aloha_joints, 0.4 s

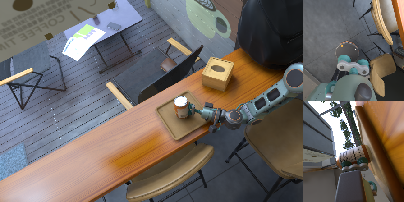R joints 95 59 22 92 -64 36 7, 638 -486 64, 100 -7 1, 2 11 -99, 0. L joints 147 -4 56 94 45 -54 13, 457 -32 271, 0 0 -100, 0 -100 0, 40. Torso joints 751. Camera 504 -22 930, 30 -46 -84, -94 -29 -18
[2.568, -0.070, 0.977, 1.647, 0.788, -0.941, 0.228, 1.00, 1.666, 1.024, 0.383, 1.609, -1.111, 0.632, 0.122, 0.00, 0.751]

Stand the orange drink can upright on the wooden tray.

[2.567, -0.072, 0.977, 1.645, 0.788, -0.942, 0.227, 1.00, 1.662, 1.022, 0.384, 1.606, -1.114, 0.633, 0.123, 1.00, 0.751]
